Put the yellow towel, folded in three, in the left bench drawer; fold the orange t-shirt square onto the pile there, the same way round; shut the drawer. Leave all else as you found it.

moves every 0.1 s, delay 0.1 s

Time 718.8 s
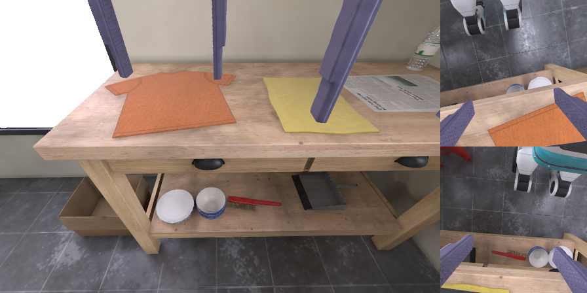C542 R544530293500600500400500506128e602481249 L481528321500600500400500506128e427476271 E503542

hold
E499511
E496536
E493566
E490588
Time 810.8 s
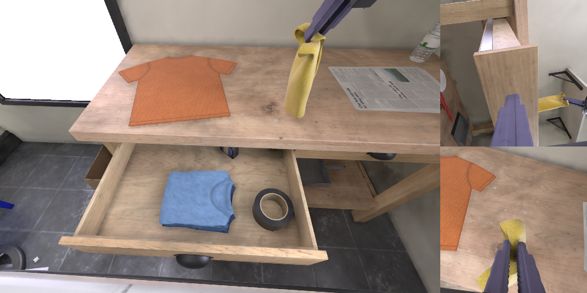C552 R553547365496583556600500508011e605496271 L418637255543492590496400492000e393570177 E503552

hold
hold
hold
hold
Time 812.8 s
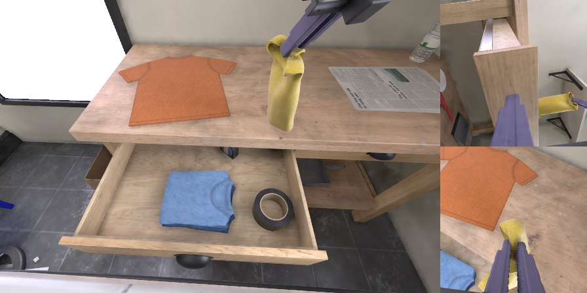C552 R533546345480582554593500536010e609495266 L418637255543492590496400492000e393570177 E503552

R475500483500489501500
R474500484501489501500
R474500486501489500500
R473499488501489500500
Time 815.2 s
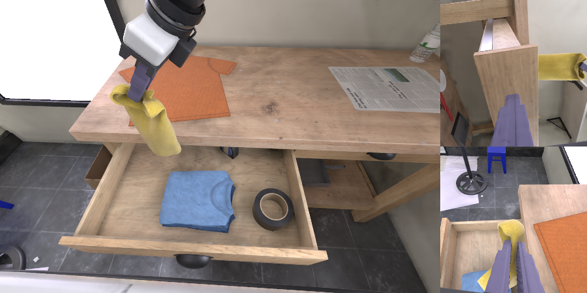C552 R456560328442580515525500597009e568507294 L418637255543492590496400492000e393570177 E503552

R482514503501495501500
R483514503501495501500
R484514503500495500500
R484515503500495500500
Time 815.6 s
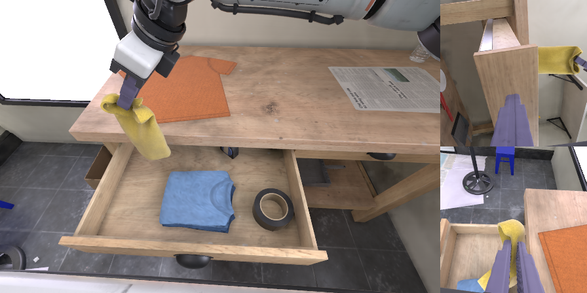C552 R448566330441580510517500598009e559513297 L418637255543492590496400492000e393570177 E503552

R485515503501495500500
R487514504501496500500
R488514504500496500500
R489514504500496500500
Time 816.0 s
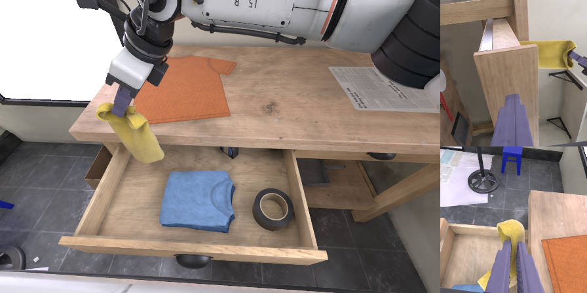C552 R442573331441580507511500599009e552519298 L418637255543492590496400492000e393570177 E503552

R489513504500496500500
R490512504501497501500
R492511503501497501500
R494510503500497500500
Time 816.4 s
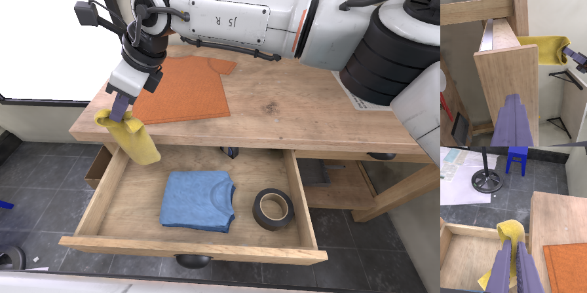C552 R437578333440580504506500600009e546524298 L418637255543492590496400492000e393570177 E503552

R496505502
hold
hold
R501500500501499500500
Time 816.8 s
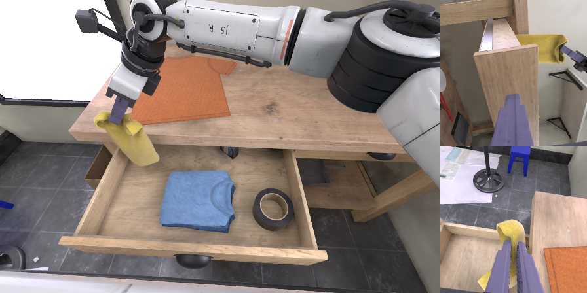C552 R436580334440580503505500600009e543527298 L418637255543492590496400492000e393570177 E503552

hold
hold
hold
hold
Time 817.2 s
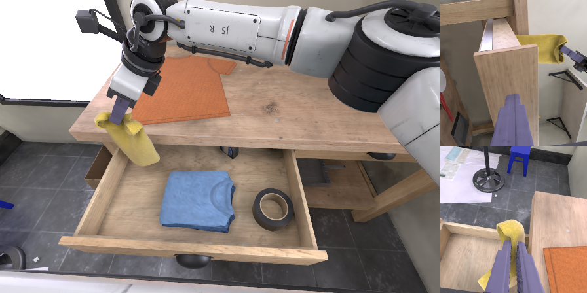C552 R436581334440580503504500600009e543527298 L418637255543492590496400492000e393570177 E503552

hold
hold
hold
hold
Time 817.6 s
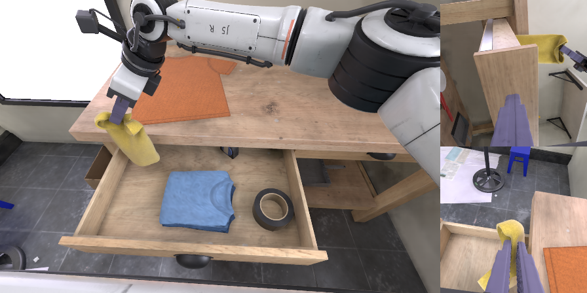C552 R436581334440580503504500600009e543527298 L418637255543492590496400492000e393570177 E503552

hold
hold
hold
hold
R498505506
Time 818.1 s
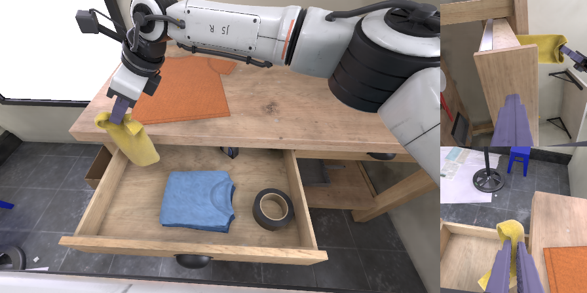C552 R436581334440580503504500600009e543527298 L418637255543492590496400492000e393570177 E503552

R496510511
R496512512
R496512510
R497512509
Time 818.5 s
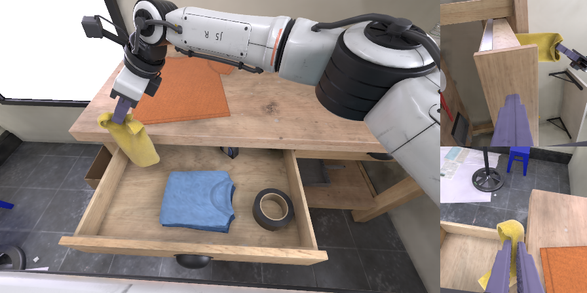C552 R435584337440580502504500600009e540530298 L418637255543492590496400492000e393570177 E503552

R497512507
R499512505
R499511502
R500510499
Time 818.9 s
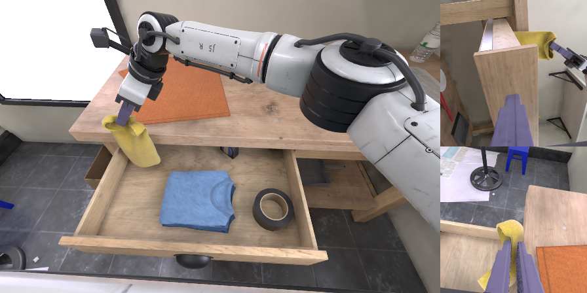C552 R433590341440580503504500600009e536534297 L418637255543492590496400492000e393570177 E503552

R500510497
R500510495
R500510493
R500510492
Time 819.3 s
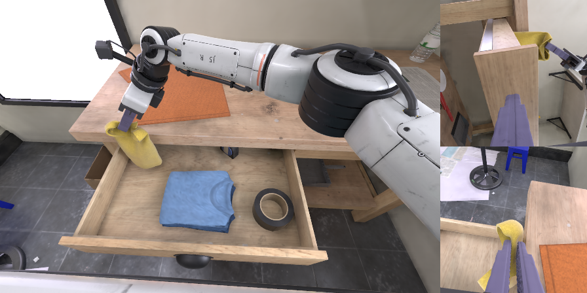C552 R433594340440580503504500600009e537536297 L418637255543492590496400492000e393570177 E503552

R500510491499499500500
R500511489
R500511487498500500500
R499511484
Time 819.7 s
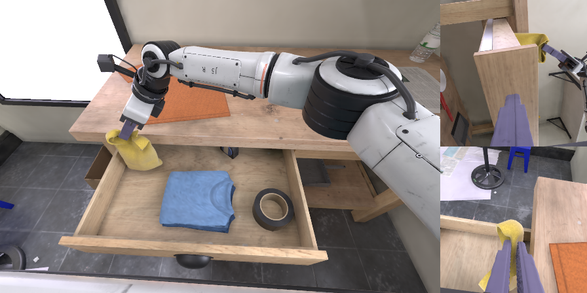C552 R433599336440580502504500600009e539538298 L418637255543492590496400492000e393570177 E503552

R499512483499499500500
R500513483499499500500
R500513484498499500500
R499513484498499500500
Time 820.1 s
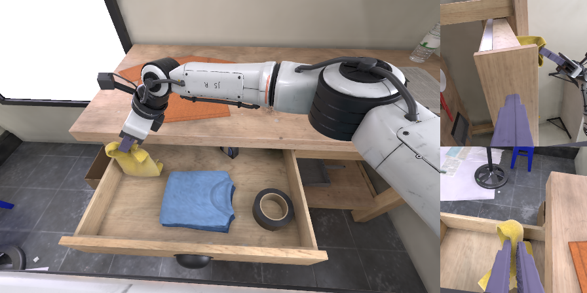C552 R433604329440580501504502600009e541539298 L418637255543492590496400492000e393570177 E503552

R499514484498499500500
R500514484498500500500
R500514485498500499500e499502500
R500509491e498501500
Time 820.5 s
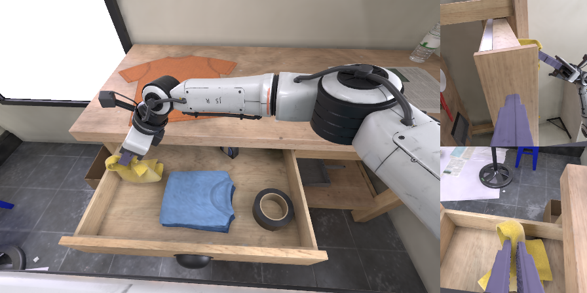C552 R432610322440580499504505600009e543541298 L418637255543492590496400492000e393570177 E503552

R500503497499499500500
hold
hold
hold
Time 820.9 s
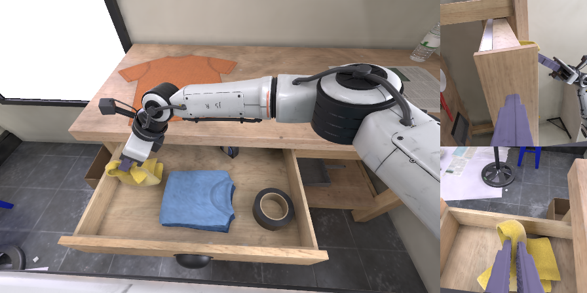C552 R432612319440580497504506600009e542541298 L418636255543492590496400492000e392569177 E503552

hold
R500506493499500500500
R500513486498500500500
R500516484498500500500
R500516485497500499500
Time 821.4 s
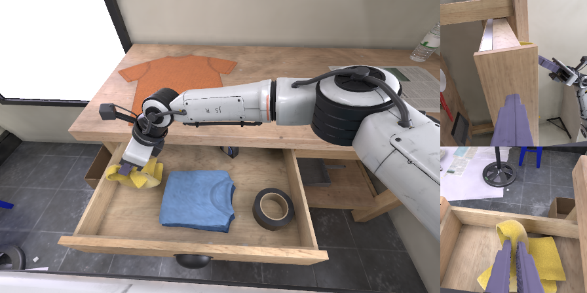C552 R432615316440580497504507600009e542542298 L418637255543492590496400492000e392569177 E503552

R499515485497499499500
R500515485
R500516486498500500500
R499515486497500500500
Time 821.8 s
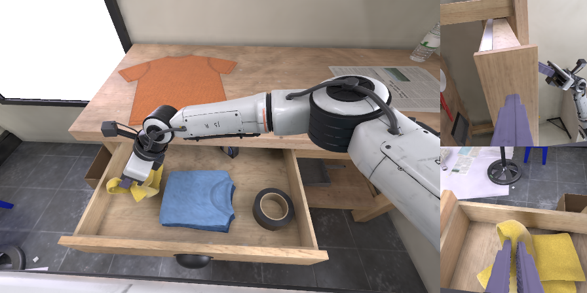C552 R432622310441581494504511599009e542545298 L418637255543492590496400492000e392569177 E503552

R499515486497500499500
R500515487497500499500
R500514488
R500513489498500500500
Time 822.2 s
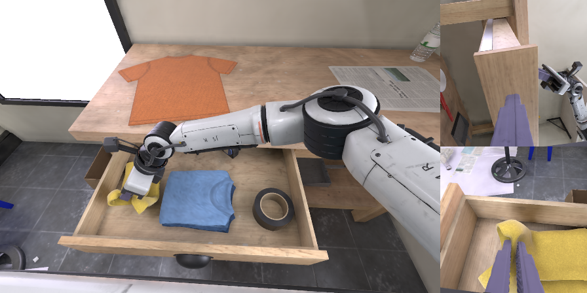C552 R432628305442581491504514599009e541549297 L418637255543492590496400492000e393569177 E503552

R500513490497500500500
R500512492
R500511493498499499500
R500510494498499499500
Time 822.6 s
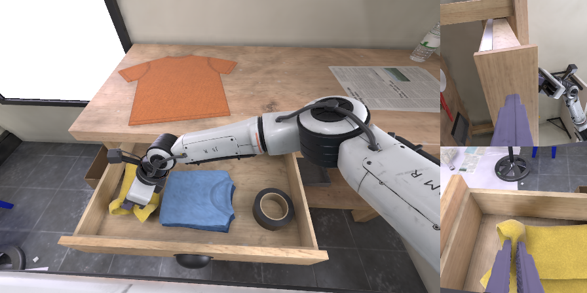C552 R432634300442580489504517598009e540552296 L418637255543492590496400492000e392569177 E503552

R500510495498500499500
R500510495498500499500
R500509496
R501508497499500500500
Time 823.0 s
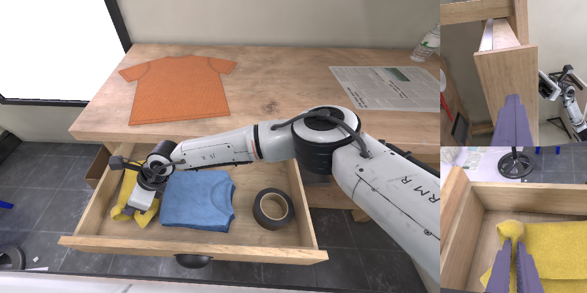C552 R432639297443581486504520598009e538556295 L418637255543492590496400492000e392569177 E503552

R501504498499500500500
hold
hold
hold
Re502508497
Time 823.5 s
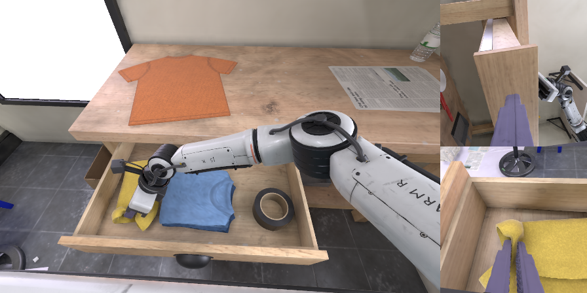C552 R432641296443581485504521598009e538557295 L418637255543492590496400492000e392569177 E503552

Re506520494
R500501500e506525492
Re505526491
Re504526489
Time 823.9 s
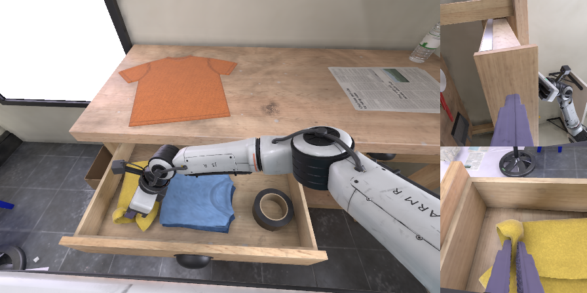C552 R432642296443581485504521598009e540565292 L418638255543492590496400492000e393570177 E503552

Re503527487
R500501500e501521489
R499502500502500499500e500512493
R499502501504500499500e499504497
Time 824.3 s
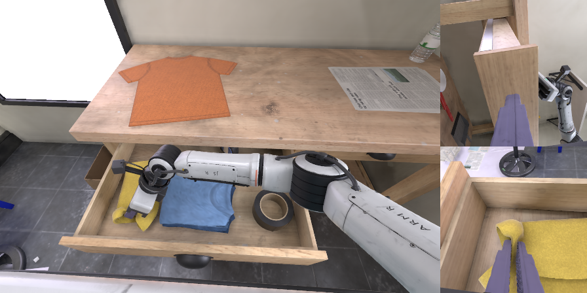C552 R432642296443581485504521598009e542575288 L418637255543492590496400492000e393570177 E503552

R498502501505500499500e499500499
R499502501505500499500
R499501501505500499500
R499501500504500499510
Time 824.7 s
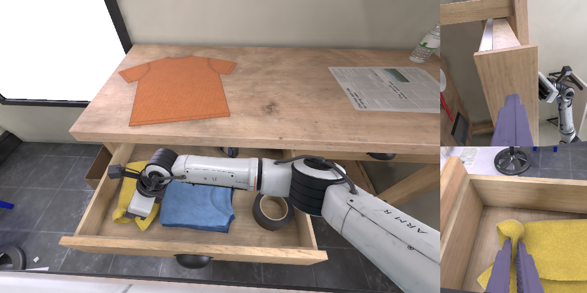C552 R431643297444583491504514599009e541576287 L418637255543492590496400492000e393570177 E503552

R499501499
R500500498500500500514
R500500497
R500500498500500500510
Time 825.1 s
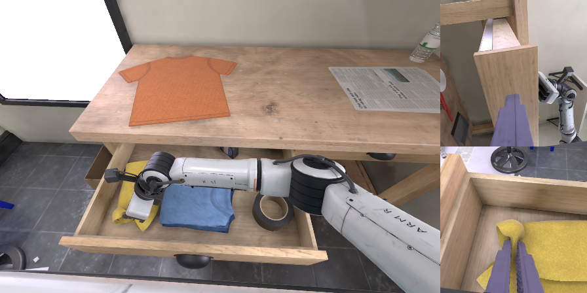C552 R431643297445583494504511599009e541576287 L418637255543491590496400492000e393570177 E503552

R500500498
R500500498500500500504
R500500498
R500501497500500500505
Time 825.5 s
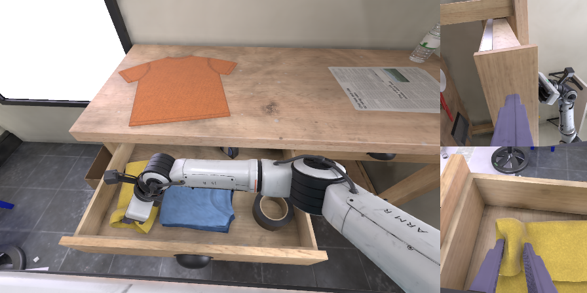C552 R431643296445583493504511599031e541576287 L418637255543492590496400492000e393570177 E503552

R500501497
R500500498500500500504
R500500498
R500500498500500500504
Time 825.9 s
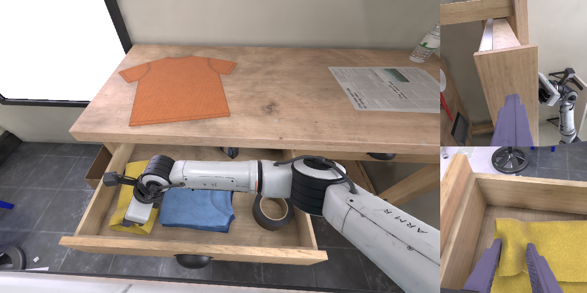C552 R431643295445583494504511599040e542576287 L418637255543492590496400492000e393570177 E503552

R500500497
R500500498
R500500498
R500500498
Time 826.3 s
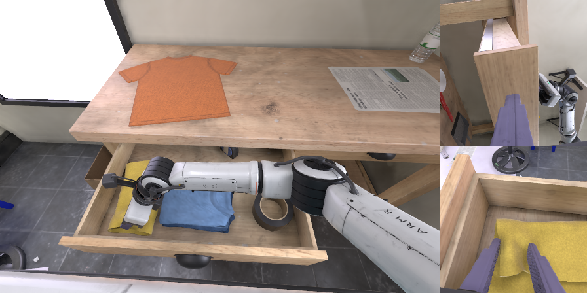C552 R431643294445583494504511599044e542576287 L418637255543492590496400492000e393570177 E503552

hold
hold
hold
R501496500
R502492500 L501500501
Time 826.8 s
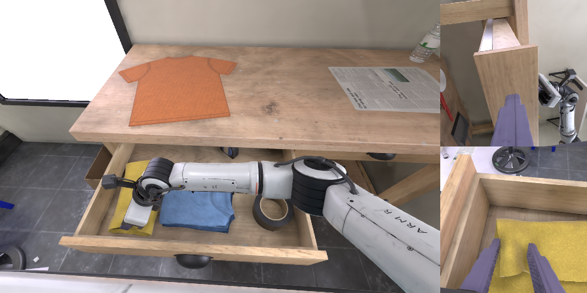C552 R431643293445583494504511599044e542576287 L418637255543492590496400492000e393570177 E503552

R503489501 L501500502500499500500
R503488501
R503486501 L500500501
R504485501 L501500502499499500500
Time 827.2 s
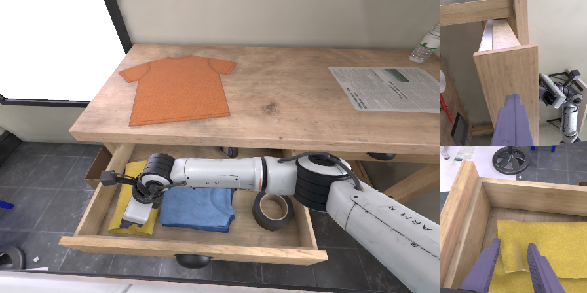C552 R432638293445583494504511599044e544574288 L418637255542491590496400492000e393570177 E503552

R506484502500501500500 L501500502
R507483503500502499500 L501500502
R507479504500503499500 L501500502500499501500
R508476507500505499500 L501500502
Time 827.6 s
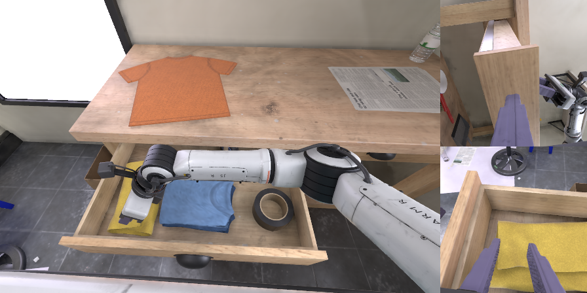C552 R435631294445584495506510599044e546571291 L419637256542492591497400493000e393570177 E503552

R511473510500505499500 L501500502499499500500
R512471511500505500500 L501500503
R513469512499506500500 L501500502499499500500
R514469513499506499500 L502500503
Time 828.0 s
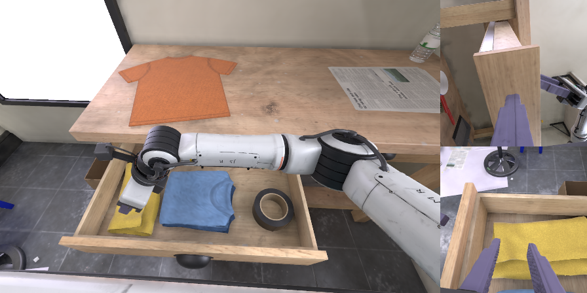C552 R439619298446584499514510599044e551566294 L419637257540493591497400494000e394569176 E503552

R516470514500505499500 L502500503500499500500
R517471514500505499500 L501500502500498500500
R518474513500506499500 L501500502
R519477511500507499500 L501500503499499501500
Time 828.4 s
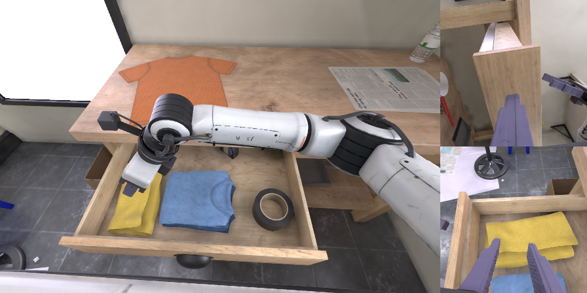C552 R446606304447584503523510597044e557559297 L420637258538494592497400494000e395569175 E503552

R522480512500510498500 L501500503
R525481511499513498500 L502500502499499500500
R529482510499513498500 L502500502
R533484510500513498500 L501500503500499500500
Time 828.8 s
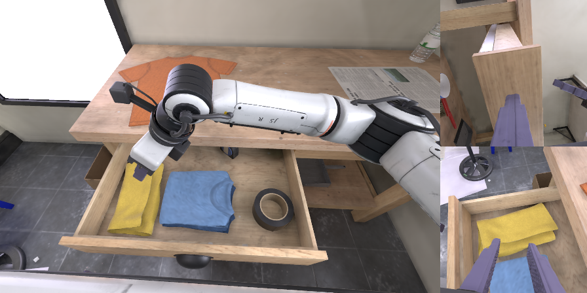C552 R456596309449586511537510592044e564553298 L421637260537495593498400495000e395569175 E503552

R535484509500514498500 L501500503500498500500
R537485508499514498500 L501500503499498500500
R539485508499513498500 L502500502
R541486508499513498500 L502500503499499500500
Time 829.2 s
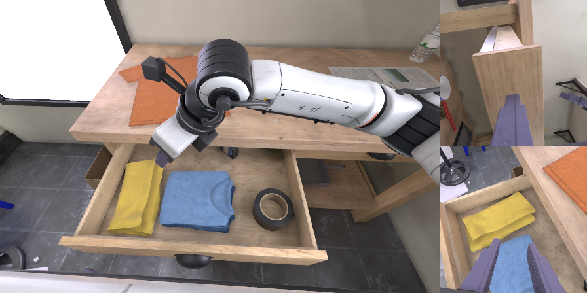C552 R472589313455587521556509582044e575549298 L421637261535495594498400496000e396569174 E503552

R542487508500513498500 L502500503
R542489508500513498500 L501500502500499501500
R542490508499514498500 L501500503500499501500
R542491507499514498500 L501500503499499500500
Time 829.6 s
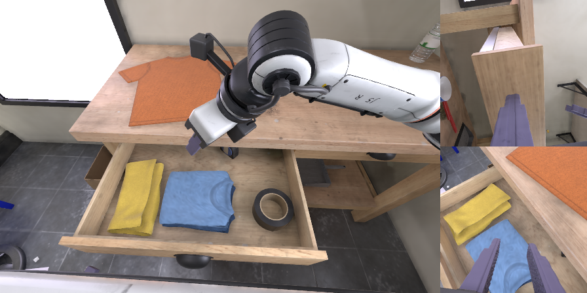C552 R490583316462588529572508569044e588545294 L422637262534496594499400497000e397569173 E503552

R540491508499513497500 L501500503499499500500
R538493509499513497500 L502500502500498500500
R536494509500512498500 L502500503
R535495509500511498500 L501500503499499500500
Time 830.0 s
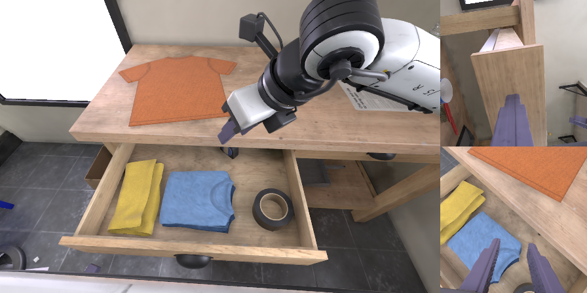C552 R506579319470589534583507555044e599543289 L422637263532497595499400497000e398569173 E503552

R534495509500511498500 L501500502
R533495509500510498500 L501500502499499500500
R533496509499510498500 L501500502
R532496509499510499500 L501500502500499501500
